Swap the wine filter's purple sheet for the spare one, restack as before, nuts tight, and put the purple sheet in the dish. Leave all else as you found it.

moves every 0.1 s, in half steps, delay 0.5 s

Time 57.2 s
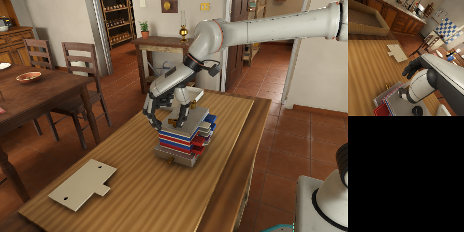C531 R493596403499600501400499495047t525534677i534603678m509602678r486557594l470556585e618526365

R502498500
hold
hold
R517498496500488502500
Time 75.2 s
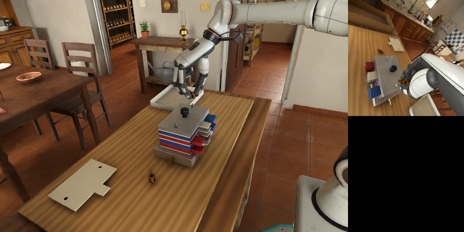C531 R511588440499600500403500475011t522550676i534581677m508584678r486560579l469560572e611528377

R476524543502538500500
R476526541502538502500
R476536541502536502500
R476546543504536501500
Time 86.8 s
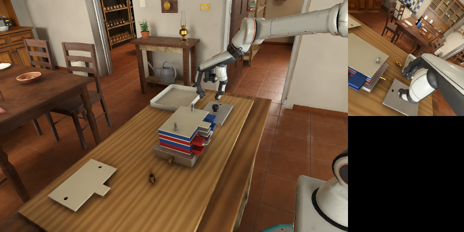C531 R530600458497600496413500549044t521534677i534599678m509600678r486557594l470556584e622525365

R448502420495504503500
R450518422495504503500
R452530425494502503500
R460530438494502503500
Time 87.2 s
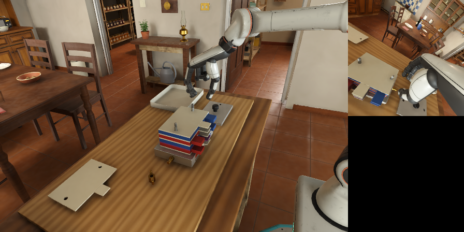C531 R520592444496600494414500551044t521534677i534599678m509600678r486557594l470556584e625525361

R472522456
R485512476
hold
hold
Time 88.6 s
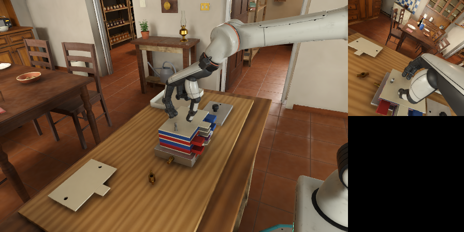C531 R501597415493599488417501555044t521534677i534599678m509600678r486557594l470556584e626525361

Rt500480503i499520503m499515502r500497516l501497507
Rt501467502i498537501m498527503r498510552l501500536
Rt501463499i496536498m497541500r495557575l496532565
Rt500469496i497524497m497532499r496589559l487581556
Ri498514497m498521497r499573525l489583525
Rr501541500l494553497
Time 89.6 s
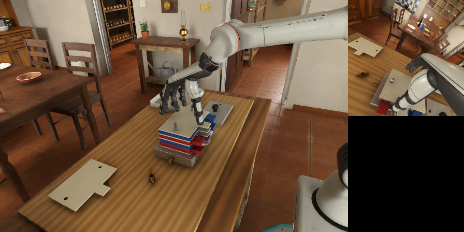C531 R501597416493599488417501555136t521487676i530646678m506646679r482634675l460624655e626525361

Rl500501500
hold
R502500500t500502501i500499501m500498500r500498500l500500501
R502510500500502500500
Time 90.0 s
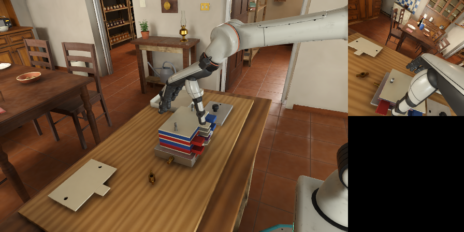C531 R501597416493599488417501555136t521484675i530648677m505649678r482649673l460646646e626525361

R502522500m500499500
R502530498
R502532500t500505501i500495501m500498500r500498500l500498501
R502530500t500510501i500489501m500493500r500492500l500494503
R502524500500500500500t500513501i500485501m500488500r500488500l500490505
R502514498t500510500m500488500r500488500l500495502
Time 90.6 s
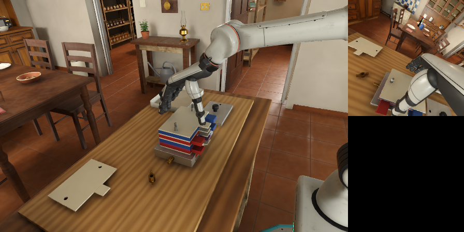C531 R501598416493599488417501556136t521485676i530647677m505647678r482648673l460646646e626525361

Rt500498500i500501500m500501500r500499500l500498501
Rt500513502i500496501m500501500r500497501l500501500
Rt501531502i500487501m500496500r500495501l499503499
Rt502544500i499478501m500489500r500493501l499501500
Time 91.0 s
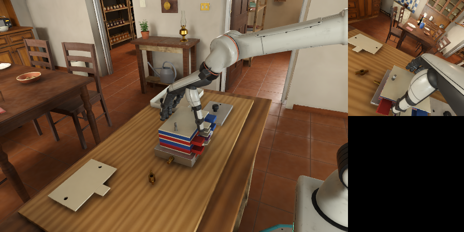C531 R501606416493599488417501556125t521494677i530638678m506643678r482642673l461639650e625525361

hold
Rt501542499i499476501m500488500l500496501
hold
hold
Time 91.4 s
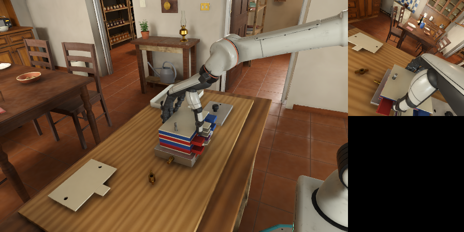C531 R501607416493599488417501556120t521496677i530635678m505639678r482639672l461634652e625525361

R502498500498500500500r501492501l500500501
R504494501
R502486500
R502478500
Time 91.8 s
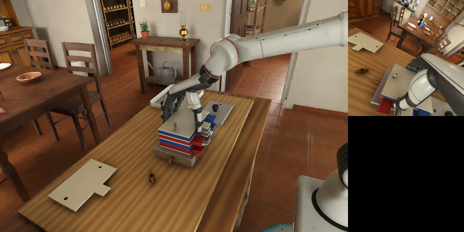C531 R501607415493599488417501556115t522499677i529634678m505637678r482639672l461634652e625525361

R502474500500500500500
R502476500
R502482500
hold
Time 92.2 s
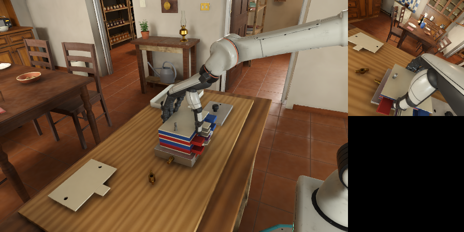C531 R501606415493599488417501555115t522500677i529634678m505637678r482639672l461633652e626525361

R502496500t500542499i500476501r501493501
hold
R502496500
R502480500
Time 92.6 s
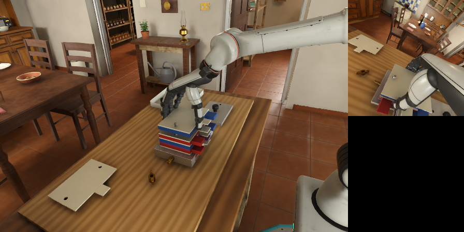C531 R501602415493599488416501555115t522499677i529634678m505637678r482639673l461633653e626525361

R502462500
R500444502
R493438505
R480452511t499542499m501489500
R463472519500500498500
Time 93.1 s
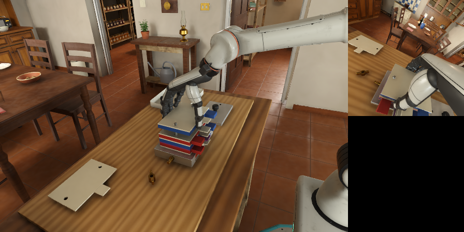C531 R501601415493599487417502555115t522499677i530634678m505637678r482639673l461633653e626525361

R441494532
R424508540502500500500
R415522545
R413530545502500500500
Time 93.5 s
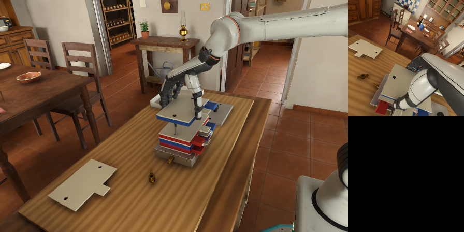C531 R500591416493599488417501555115t522499677i530634678m505637678r482639673l461633653e626525361

R417542543
R426554538
R430562537503500505500
R432564537
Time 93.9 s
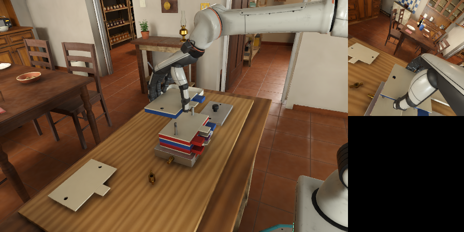C531 R486589423495599488417502555115t522499677i530634678m506637678r482639673l461633653e609527370

R432564537504500503500
R433564535
R433562533
R437558534
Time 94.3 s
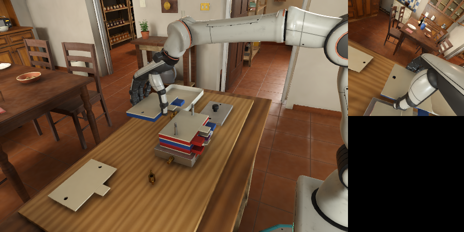C531 R468600433496599488416503555115t522499677i530634678m506637678r482639673l461633653e591534380

R450544525
R467528518
R485510508
hold
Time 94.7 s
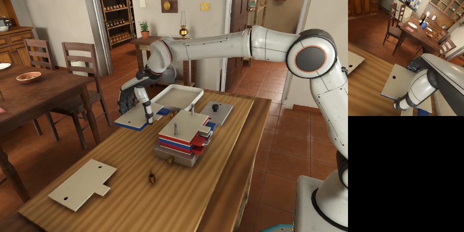C531 R452615441496599489416503554115t522499677i530634678m506637678r482639673l461633653e575545387

hold
hold
hold
R500510500502500500500
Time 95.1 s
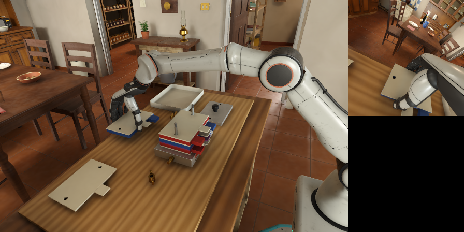C531 R442624446496599489416502555115t522499677i530634678m506637678r482639673l461633653e567553391

R500522500
R500526500
R502520500t499531500i500482501m500491500r501495501
R504512499t499510501i500494501m500497500r500498500
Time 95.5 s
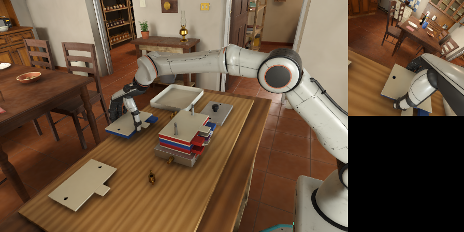C531 R442624446495599490416501555115t522499677i530634678m506637678r482639673l461633653e568553391

Rt500499500i500501500m500501500r500501500l500501500
R502496500t500499500i500502500m500502500l500502500
Rt500499500i500502500m500502500r500502500l500502499
Rt500499500i500502500m500503500r500503500l500502499
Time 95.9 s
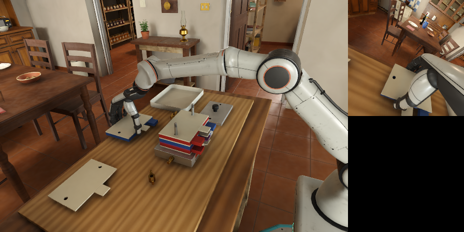C531 R442629446495599490416501555115t522499677i530634678m506637678r482639673l461633653e567554391

Rt500495500i500507500m500505500r500506500l500506497
Rt500491499i500506501m500507500r500507500l499510496
Rm500506500r500504500l499510496
R502496500i500504499l499510495
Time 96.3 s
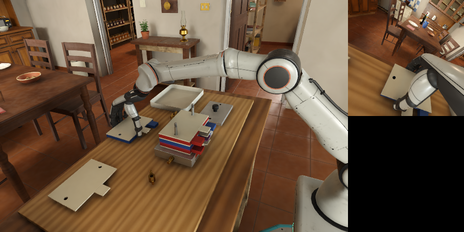C531 R442630446495599490416501555119t521497677i530635678m506638678r482640673l461634652e567553391

R502480500t500498500
R502460498
R508440497
R517430492
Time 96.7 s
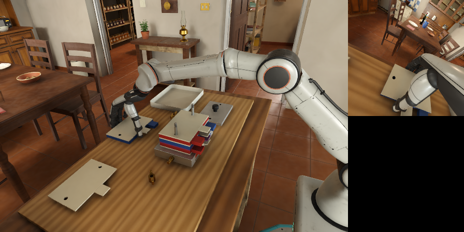C531 R442630446495599491416501555131t521491677i530643678m506644678r482646673l462637651e567554391

R535428483500500502500l500499500
R554438471
R569446465
R578452460
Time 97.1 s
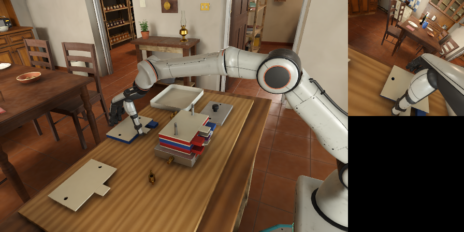C531 R442625446495599491416501555136t521486676i530647677m506647678r482648673l461646646e568552391

R585458457498500500500
R585464455
R587478455
R591490454496500497500
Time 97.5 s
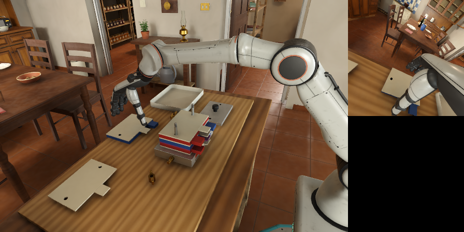C531 R449612443493599491416500555136t521486676i530647677m506647678r482648673l461645647e576545387

R591498454
R593500452
R589500454498500498500
R582500459
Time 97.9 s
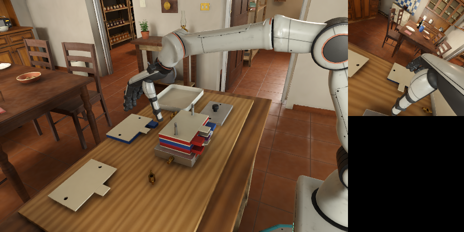C531 R469602432492599491417498555136t521486676i530647677m506647678r482648673l461645646e598530375

R565500469
R543500480
R522500489
hold
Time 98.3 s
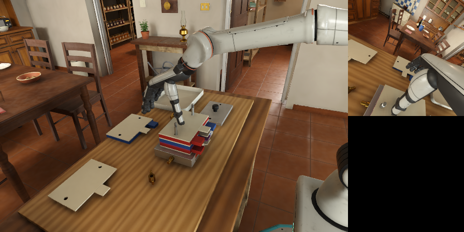C531 R488602422491599490417498556136t521486676i530647677m506647678r482648673l461645646e617526366

hold
hold
R502510502498500500500
R502524502496500499500
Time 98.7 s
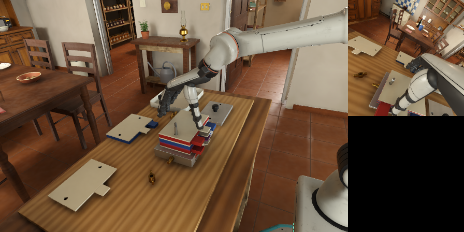C531 R500602416491599490417498556136t521486676i530647677m506647678r482648673l461645646e626525361

R502532502
R502530500t500505501i500494501m500498500r500497500l500500501
R502528500t500510501i500489501m500492500r500492500l500496503
R502524500t500513501i500486501m500488500r500488500l500493504
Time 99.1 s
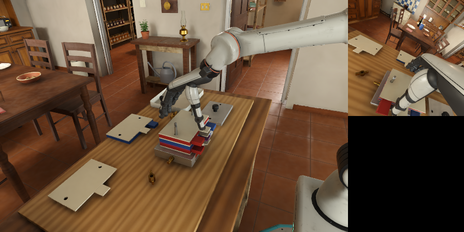C531 R501602415493599489417500556136t521486676i530647677m506647678r482648673l461645646e627525361

R502514500i500491500m500488500r500488500
Rt500498501i500502500m500501500r501500500l500494503
Rt500510503i499495501m500500501r500498500
Rt501527504i499486502m500495501r500495501
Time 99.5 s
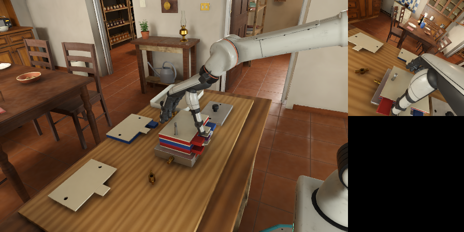C531 R501608416493599487417501555136t521487676i530645678m506647678r482647673l461646646e625525362

Rt502542502i499477501m500488500l500497501
Rr500493501
Rm500489499l500497501
Rt501538501
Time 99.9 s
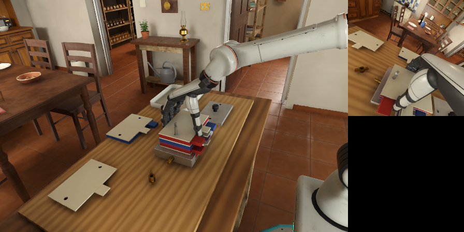C531 R501612416493599487417501555122t521494678i530636678m506638678r483639672l461638651e624525362

hold
R502496500500500500500
R502490500
R502474500
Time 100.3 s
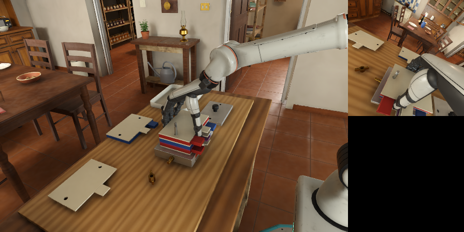C531 R501612416493599487417501555115t521498679i530633679m506636679r482639673l461636651e624525362

R502460500500500500500
R502454500
R502458500t499538501i500478501r501493501
R502472500
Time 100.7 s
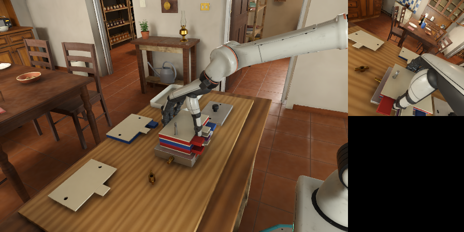C531 R501611416493599488416501554115t522498679i530633679m505636678r482638673l461635652e625525362

hold
hold
hold
hold
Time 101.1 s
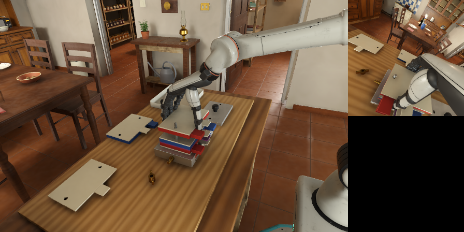C531 R501603416493599488416501554115t522499679i530634679m505636678r482638673l461634652e626525361

R502478500t498538501l499500500
R500460500
R498444502
R493442505
R480454513
R463474521
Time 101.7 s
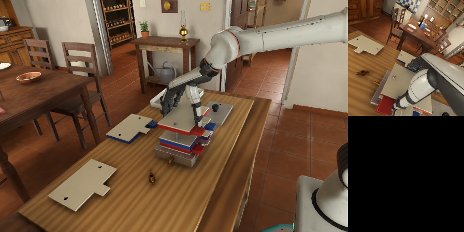C531 R501601416493599488416501554115t522498679i530633679m505636678r482638673l461634652e626525361

R441496530
R426510538
R419522543502500500500
R417526545
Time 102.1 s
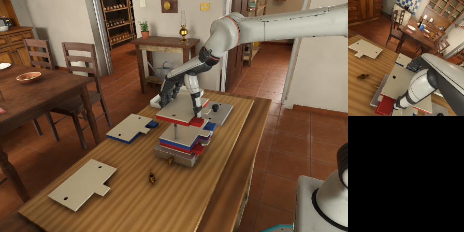C531 R500591416493599488416501555115t521498679i530633679m505636678r482638673l460635652e626525361

R420538541
R424548540502500502500t498537501r501494501
R426554538
R428554537
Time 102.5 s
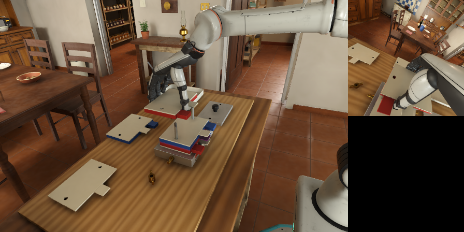C531 R486590424494599488416502554115t521498679i530633679m505636678r482638673l460635652e609527370

R430554537504500503500
R430556539
R432554537
R437550534
